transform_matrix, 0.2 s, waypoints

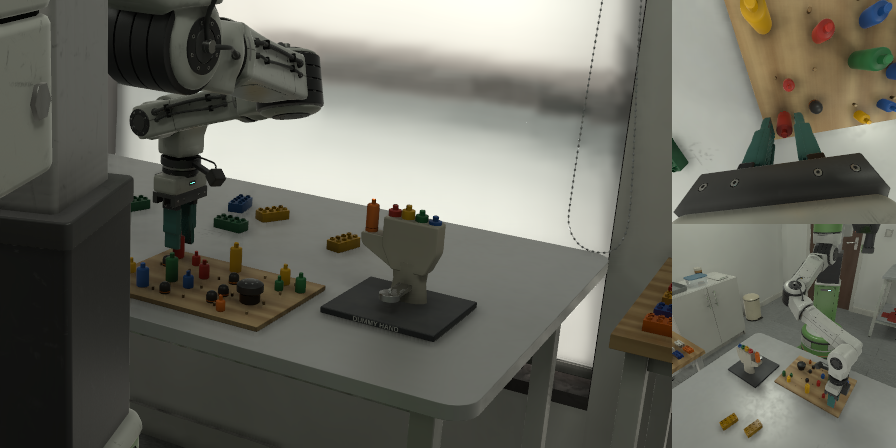R 915 142 44, 0 0 -100, -94 35 0, 29. Base. Camera -857 -366 651, 95 12 -29, 15 -99 6
matrix: -0.346 -0.938 0.001 0.915 -0.938 0.346 -0.004 0.142 0.003 -0.002 -1.000 0.044; gripper: 0.029
base: 0.000 0.000 0.000

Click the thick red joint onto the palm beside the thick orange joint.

matrix: -0.347 -0.938 0.001 0.915 -0.938 0.347 -0.004 0.142 0.003 -0.002 -1.000 0.044; gripper: 0.001
